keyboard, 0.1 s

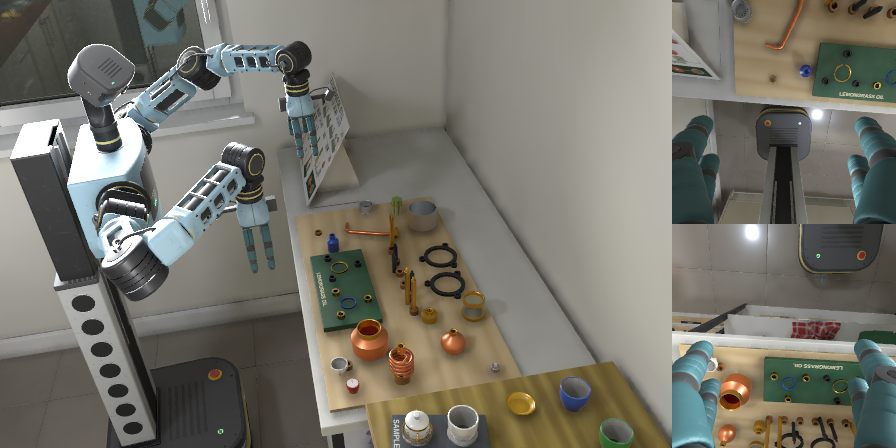R -238 853 1152, 0 100 0, -22 0 97, 112, tips 19 -66 131, 19 66 131, -19 66 131, -19 -66 131. L -145 775 1499, 0 100 0, 22 0 -97, 112, tips 19 66 131, 19 -66 131, -19 -66 131, -19 66 131. Base. Camera 1110, -4 57 82, 100 8 0

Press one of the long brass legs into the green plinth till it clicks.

R> d1 thumb 0 1 0 index 0 -1 0 middle 0 -1 0 ring 0 1 0 L> thumb 0 -1 0 index 0 1 0 middle 0 1 0 ring 0 -1 0
